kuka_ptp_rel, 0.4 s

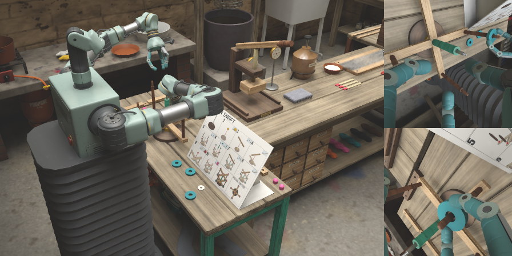R joints 93 7 -101 108 -150 86 77, 507 102 986, 50 25 -83, -85 -6 -53, 81, tips 0 -87 145, 10 4 148, -42 22 147. L joints 92 57 -78 60 -106 126 -104, 531 391 1095, -6 -56 -83, 36 -78 50, 50, tips 0 33 147, 29 -16 146, -29 -17 146. Torso joints 402. Base. Camera -290 -1254 1959, 43 71 -56, 85 -52 -1

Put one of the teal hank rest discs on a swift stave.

R: PTP_REL {A1 -3.83, A2 -0.22, A3 -2.18, A4 -1.19, A5 -3.94, A6 -1.57, A7 1.36}
R: GRIP(66.6)
L: PTP_REL {A1 0.01, A2 -0.04, A3 -0.02, A4 -0.07, A5 -0.01, A6 0.01, A7 -0.03}
L: GRIP(50.9)
